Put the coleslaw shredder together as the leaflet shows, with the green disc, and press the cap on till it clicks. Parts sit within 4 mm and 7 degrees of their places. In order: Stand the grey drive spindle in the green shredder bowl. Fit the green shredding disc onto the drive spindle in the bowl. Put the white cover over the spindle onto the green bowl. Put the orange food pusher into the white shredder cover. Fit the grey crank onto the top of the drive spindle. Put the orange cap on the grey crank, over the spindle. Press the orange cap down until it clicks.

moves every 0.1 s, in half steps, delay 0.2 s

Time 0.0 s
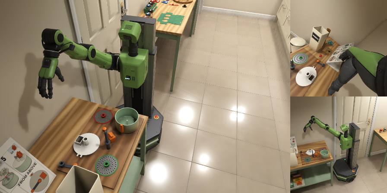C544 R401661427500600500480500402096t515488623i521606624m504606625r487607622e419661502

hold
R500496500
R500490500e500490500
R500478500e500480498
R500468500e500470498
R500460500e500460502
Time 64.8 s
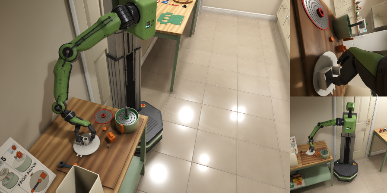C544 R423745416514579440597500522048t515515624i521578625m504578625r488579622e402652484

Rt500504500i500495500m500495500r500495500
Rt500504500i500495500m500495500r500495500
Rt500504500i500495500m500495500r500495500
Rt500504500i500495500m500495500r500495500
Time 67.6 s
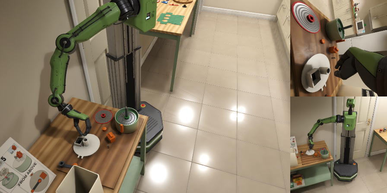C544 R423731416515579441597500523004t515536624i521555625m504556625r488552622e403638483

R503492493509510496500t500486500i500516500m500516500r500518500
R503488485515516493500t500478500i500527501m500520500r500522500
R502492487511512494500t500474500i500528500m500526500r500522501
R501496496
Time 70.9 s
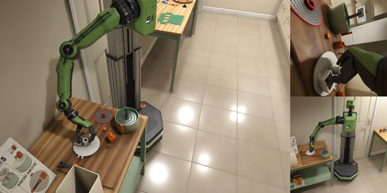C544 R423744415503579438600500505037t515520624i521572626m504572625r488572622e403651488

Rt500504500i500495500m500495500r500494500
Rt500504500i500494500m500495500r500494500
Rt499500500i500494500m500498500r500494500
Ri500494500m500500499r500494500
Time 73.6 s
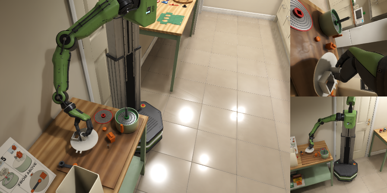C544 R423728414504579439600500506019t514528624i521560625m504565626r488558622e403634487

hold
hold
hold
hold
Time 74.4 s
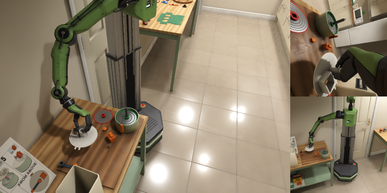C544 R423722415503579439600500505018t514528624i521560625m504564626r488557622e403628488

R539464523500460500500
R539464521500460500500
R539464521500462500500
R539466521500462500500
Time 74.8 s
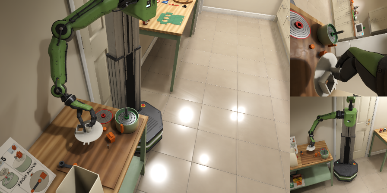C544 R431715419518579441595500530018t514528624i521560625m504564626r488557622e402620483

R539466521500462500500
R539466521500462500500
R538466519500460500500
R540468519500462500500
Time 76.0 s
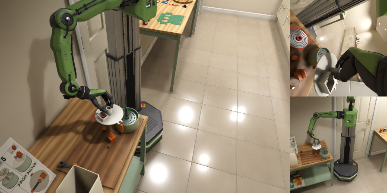C544 R455697431554579470549501587018t514528624i521560625m504564626r488557622e414599463

B500500501
B502500508
B507500521
R504498499 B512500536
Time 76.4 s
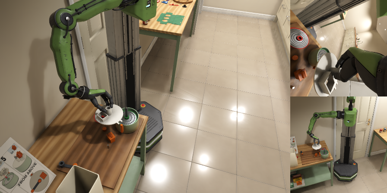C544 R455697431554579469549501587018t514528624i521560625m504564626r488557622e414599463

B516501550
B519501561
R506500499 B521501568
Ri500493498 B522501570
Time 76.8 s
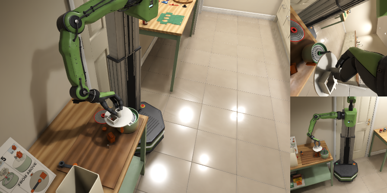C544 R471697427557578475540500591018t514528624i521560625m504564626r488557622e428599454

R501498504 B523502573
B523502571
B521501565
B518501555
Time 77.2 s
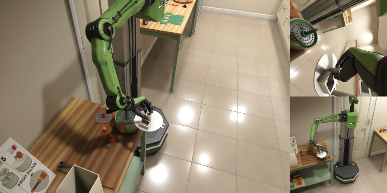C544 R510697422560579487520500598018t514528624i521560625m504564626r488557622e462599440

R496498501 B514501545
B510501532
R494498501 B505500517
R494500499 B503500504
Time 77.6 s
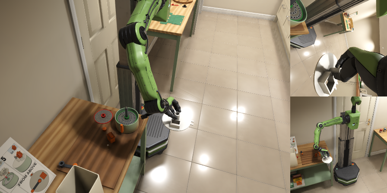C544 R543697424561579498503500600018t514529624i522560625m504564626r488557622e492599433

R494500499 B507500494
B515500487
B523500481
B530500475
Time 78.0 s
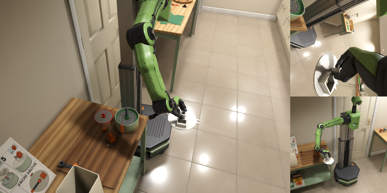C544 R548697425562579499500501600018t514528624i522559625m504564626r488557622e497599433

R504500499 B538499469
B545499463
B550498459
B555498456
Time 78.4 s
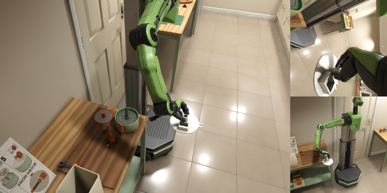C544 R551697419562579495507501600018t514529624i522559625m504564626r488557622e500599431

R502500500 B561497452
B565497449
B567497447
B569497446
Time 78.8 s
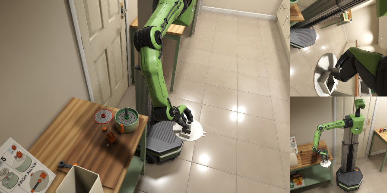C544 R554697408561579487520501598018t514529624i522559625m504564626r488557622e506599426

Rt502516495m501491496 B572496443
B572496442
B571496444
B570496446
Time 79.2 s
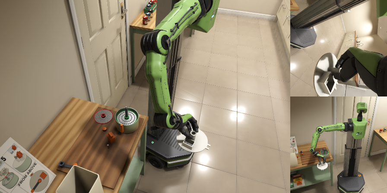C544 R556697393557579477536501593018t514529624i522560625m504564626r488557622e512599419

R498500500 B569496447
B566497450
B562497452
B558497455
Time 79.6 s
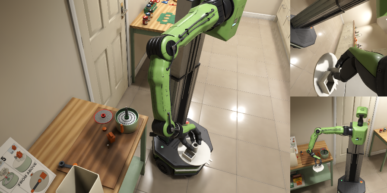C544 R557697378553579468552501586018t515529624i522560625m504564625r488557622e517599411

B552497459
B546498465
B540498470
B533499475
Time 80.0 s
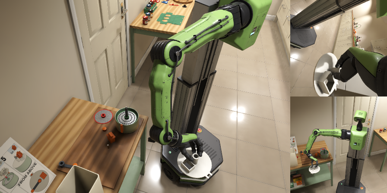C544 R555698365547579461563501578018t515529624i522560625m504564625r488557622e520599404

R500498502 B526499481
R500498502 B518499487
R500498502 B510499492
Rt500516495 B503499496
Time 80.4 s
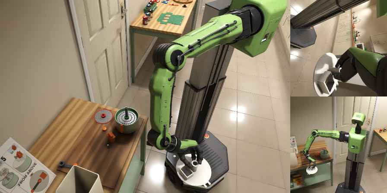C544 R553698358544579457569501572018t515529624i522560625m504564625r488557622e522599399

B500499491
B500499480
B500499468
R498500500 B500499459
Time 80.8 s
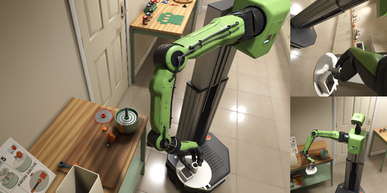C544 R553697357543579456570501571018t515529624i522560625m504564625r488557622e522599399

B500499451
B500499443
R499500504 B500499436
B500499430
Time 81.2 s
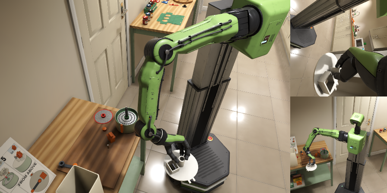C544 R538698365538579452578501563018t515529624i522560625m504564625r488557622e513599410

B499499425
B499499422
B500499420
B500499420
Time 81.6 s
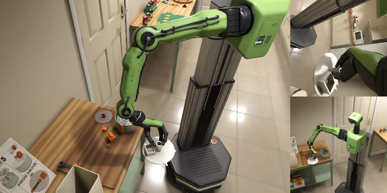C544 R515698384527579445589501545018t515529624i522560625m504564625r488557622e500599433

B499499421
B499499423
B499499427
B499499433
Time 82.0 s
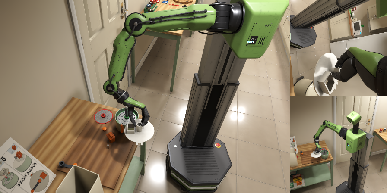C544 R494698411514579440597501523018t515529624i522560625m504564625r488557622e491599463

B499499440
B499499448
R502498498 B499499457
B499499466
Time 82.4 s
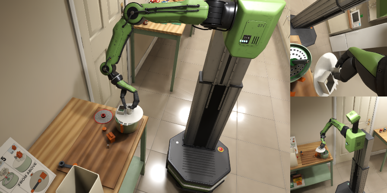C544 R482698438501579438600501502018t515529624i522560625m504564625r488557622e489599489

B500499476
B500499487
R501500496
hold
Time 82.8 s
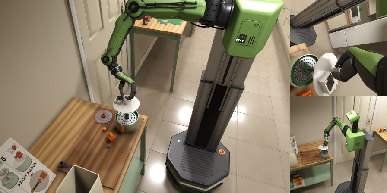C544 R478697453494579438600500491018t515529624i522560625m504564625r488557622e490599503

R502498498
hold
Rt499516495m500491496
hold
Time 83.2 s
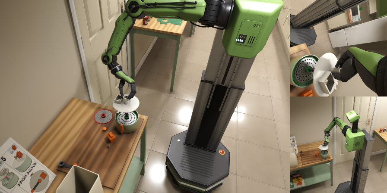C544 R478697453494579439600501491018t515529624i522560625m504564625r488557622e490599504

hold
R498496502504498499500 B500500500
R496496503508496499500
R498496502
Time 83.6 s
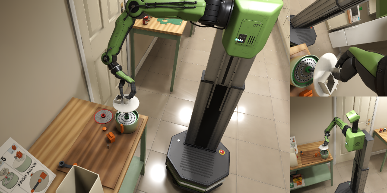C544 R478697454494579438600500491018t514529624i522559625m504564625r488557622e490599504

hold
hold
hold
hold
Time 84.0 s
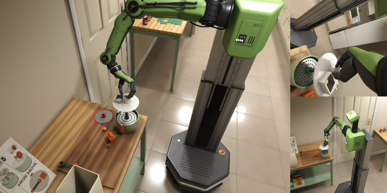C544 R477697454496581441600500493018t514529624i522559625m504564625r488557622e490597502

R500504500
R500516500e500514498
R502530500e500530498
R500544498e500538498
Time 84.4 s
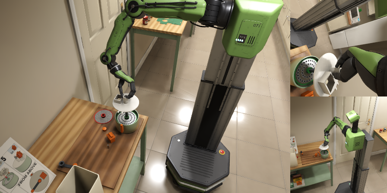C544 R477697454496581441600500493018t514529624i522559625m504564625r488557622e490598502

R500554498e500544500
R500556500e500546500
R498550500e500544500
R498548498e500544498
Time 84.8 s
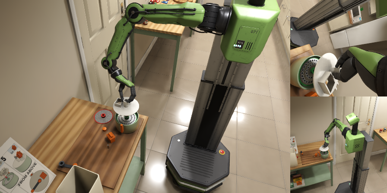C544 R478706454495581441600501492018t514529624i522559625m504564625r488557622e490606502

R498546498e500542498
R498544498e500542498
R498534498e499542496
R500518498e499524496
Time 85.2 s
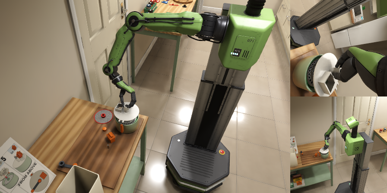C544 R478716454494581442600501492018t514529624i522559625m504564625r488557622e490616502

hold
hold
hold
hold
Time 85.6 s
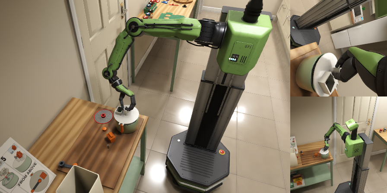C544 R477721454496581441600500493018t514529624i522559625m504564625r488557622e490621501

hold
R500506500e500506498
R500518500e500518498
R500526500e500526498
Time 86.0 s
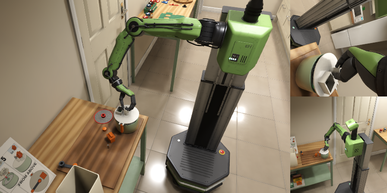C544 R477721454496581441600500493018t514529624i522559625m504564625r488557622e490621502

R500524500e500524498
Rt501516496
Rt504516495i499492497m501493498
R499506496502500500500
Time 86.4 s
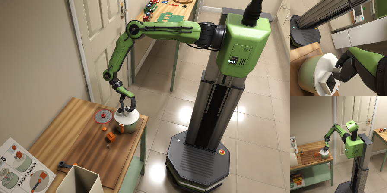C544 R478725455496581441600500493018t512529624i522559625m504564625r487557622e490626502

hold
hold
hold
R500510498e500506498
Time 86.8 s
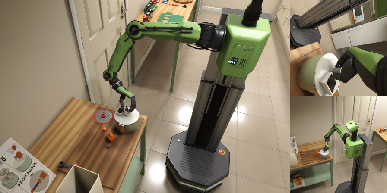C544 R477725455496581441600500493017t512529623i521558625m504565625r487558622e490626502

R500512498e500510498
R500510500e500510498
Rt503515496m500493498r501495498
hold
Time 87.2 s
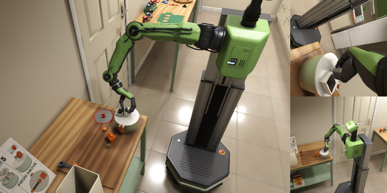C544 R477726454496581441600500493016t513530623i521558624m504565626r487559623e490627501

hold
Rt503511498i500496499m500495499r501496499
Rt501503500i500499500m500499500r500499500
Rt500499500i500501500m500501500r500501500
Rt500497500i500503500m500502500r500502500
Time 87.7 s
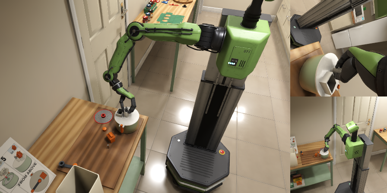C544 R478726454496581441600500493016t512529623i521557624m504564626r487559623e490628501

Rt502496500i500504500m500503499r500502499
Rt503494501i500506500m500504499r501504499
Rt505484502i500516501m500510499r501514499
Rt506482503r501512499
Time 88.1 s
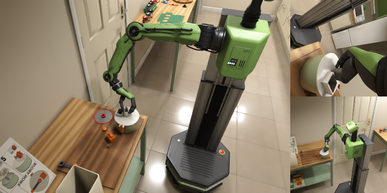C544 R477727455496581441600500493018t510530622i521559624m504567626r487563623e490628502

Rt508479503m500506500r500510499
Rt509479503i500504500
Rt510478502
Rt511478502
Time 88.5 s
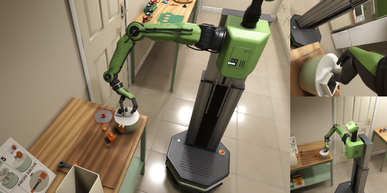C544 R478727454496581441600500493035t511525622i521575625m504576625r488575622e490628501

R494500499502500498500t512477502
R492484499501498492500t512476502
R487466498497494484500t512475501
R486444501496490478500t510477500
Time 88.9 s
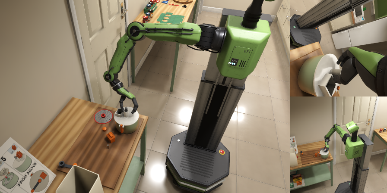C544 R478726454496581441600500494039t512522623i521576625m504577625r487577621e490628501

R492434501495488474500t497505500
R500452500497492484500t492516500
Rt492517500
R502496500
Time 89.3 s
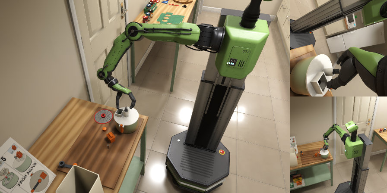C544 R476716454512578439599486500062t523500624i521576625m504577625r487577621e489626499

Rt499505500
hold
Rt500497501i499505502m500494498r500498500
Rt499487501i497515502m501482487r501485494
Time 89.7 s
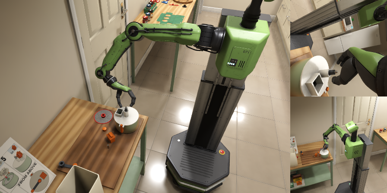C544 R477714454515578439599483502045t515516624i521576625m504577625r487577621e489626499

Rt499477500i495524500m502470468r502468476
Rt500476498i495523497m502475459r502467457
Rt501483497m502486468r503480454
Rm501497481r502493473
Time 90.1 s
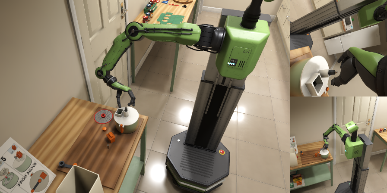C544 R477714454515578439599483502054t515505626i519591627m504557611r487560614e489626499

Rt500497499m500499491r500499490
Rr500500495
Rt500504501i500499500
R493500485502510500500t500515501i500490501
